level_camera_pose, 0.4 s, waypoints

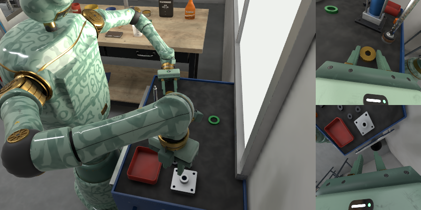R 13 553 316, 0 100 0, 86 0 -52, 32. L 21 778 855, 3 47 -88, -100 -1 -4, 46. Base. Camera 795, -4 71 70, 100 5 0
R503638329500600500586500448032 L505694464503547412400499496046 B500500500

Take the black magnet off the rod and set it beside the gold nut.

L505694464503547412400499496070
